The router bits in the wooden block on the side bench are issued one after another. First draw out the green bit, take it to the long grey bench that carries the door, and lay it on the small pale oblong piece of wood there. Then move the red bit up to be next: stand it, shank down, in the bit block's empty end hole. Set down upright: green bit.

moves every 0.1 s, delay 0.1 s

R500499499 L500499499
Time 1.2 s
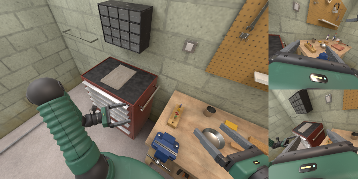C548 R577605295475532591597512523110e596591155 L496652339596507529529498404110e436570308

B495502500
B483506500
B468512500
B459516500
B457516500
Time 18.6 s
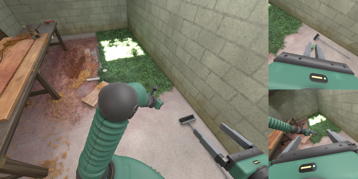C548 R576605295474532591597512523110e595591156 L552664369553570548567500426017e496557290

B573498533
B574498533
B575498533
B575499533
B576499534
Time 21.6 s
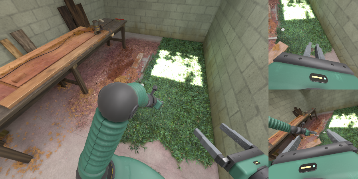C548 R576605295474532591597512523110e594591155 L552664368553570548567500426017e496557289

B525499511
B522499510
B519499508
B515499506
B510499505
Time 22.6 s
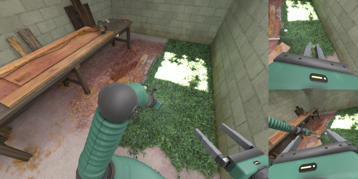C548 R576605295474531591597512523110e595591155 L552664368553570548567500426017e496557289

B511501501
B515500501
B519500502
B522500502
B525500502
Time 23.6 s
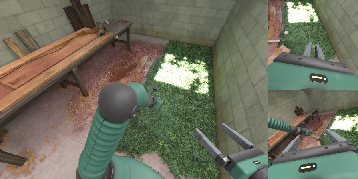C548 R577605295475531591597512523110e595591156 L553664369553570548567500426017e497557290

B544500504
B547500504
B550501504
B552501505
B555501505
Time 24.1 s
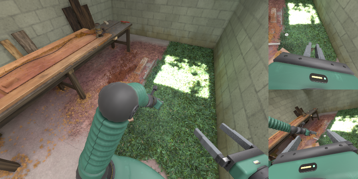C548 R577605295474531591597512523110e595591156 L553664369553570548567500426017e497557290

B557500505
B560500505
B562500505
B564501506
B565501506
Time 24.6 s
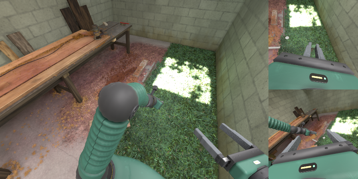C548 R577605295474532591597512523110e596591155 L553664368553570548567500426017e497557289

B567501506
B569501506
B571501506
B572500506
B572500507
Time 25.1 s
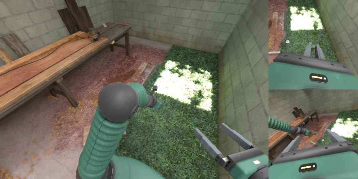C548 R576605295474532591597512523110e595591155 L553664368553570548567500426017e497557289

B573501507
B575501507
B576501506
B576501506
B576501507
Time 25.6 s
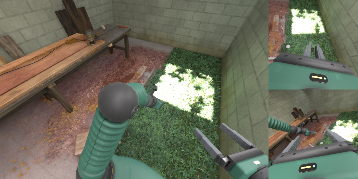C548 R576605295474531591597512523110e595591155 L553664368553570548567500426017e497557289

B576501507
B576501507
B576501507
B576501507
B575501506
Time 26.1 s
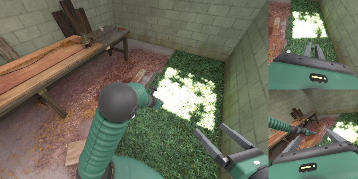C548 R576605295474532591597512523110e595591155 L553664368553570548567500426017e496557289

B574500506
B574500507
B573501507
B572501506
B570501506
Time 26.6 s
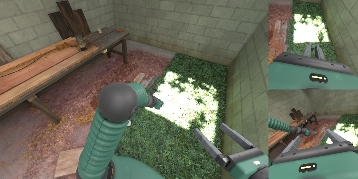C548 R576605295474532591597512523110e595591155 L552664368553570548567500426017e496557289

B569501506
B567501506
B566500506
B564500506
B562501505
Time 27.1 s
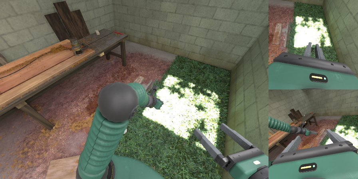C548 R576605295474532591597512523110e595591155 L553664368553570548567500426017e496557289

B559501505
B557501505
B555500505
B552500505
B549500504
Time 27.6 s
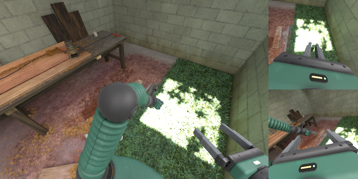C548 R576605295474532591597512523110e595591155 L552664368553570548567500426017e496557289

B547501504
B544501504
B541500504
B538500503
B535500503
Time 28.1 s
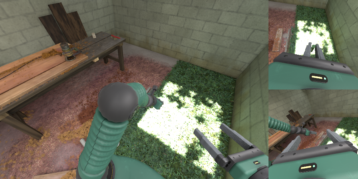C548 R576605295474532591597512523110e595591154 L552664368553570548567500426017e496557288

B532500503
B528500503
B525501502
B522500502
B518500501
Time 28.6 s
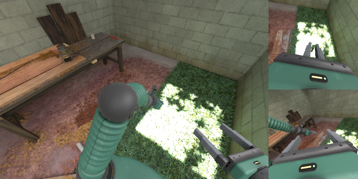C548 R576605295474532591597512523110e595591155 L552664368553570548567500426017e496557289

B514500501
B511500501
B508500501
B505500500
hold
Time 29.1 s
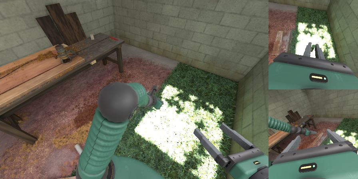C548 R576605295474532591597512523110e595591155 L552664368553570548567500426017e496557289

B503500500
B506500501
B510500501
B513501500
B517501500
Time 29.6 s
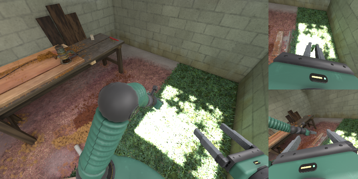C548 R577605295475531591597512523110e596591156 L553664369553570548567500426017e497557290

B521500500
B525500500
B528501500
B531501501
B534500501
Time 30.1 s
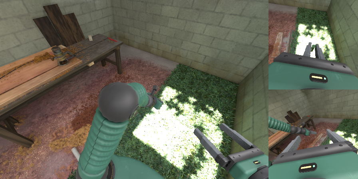C548 R577605295475531591597512523110e595591156 L553664369553570548567500426017e497557290

B538500501
B541501500
B544501500
B547501501
B549501501
